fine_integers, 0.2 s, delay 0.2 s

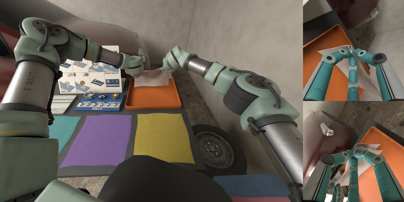R 768 136 171, 78 28 -56, -52 -20 -83, 4, tips 0 -10 147, 8 6 147, -9 6 148. L 719 320 134, 78 28 -56, 53 19 83, 4, tips 0 10 147, 8 -6 147, -8 -6 148. Base. Head 18 42. Camera 107 28 483, 70 23 -67, 31 -95 0
76794,13621,17101,-18464,12847,-6902,406,0,-952,14706,817,610,14732,-858,583,14774,71856,31952,13449,13687,19506,10340,417,0,1030,14739,764,-649,14726,-777,-618,14771,0,0,0,3136,7316

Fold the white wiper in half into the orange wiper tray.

76380,13419,16016,-18562,12986,-6713,0,0,-656,14538,732,422,14655,-740,353,14692,71179,31733,12158,13806,19670,10159,0,0,638,14564,686,-409,14654,-675,-425,14697,3,-7,-6,3136,7315
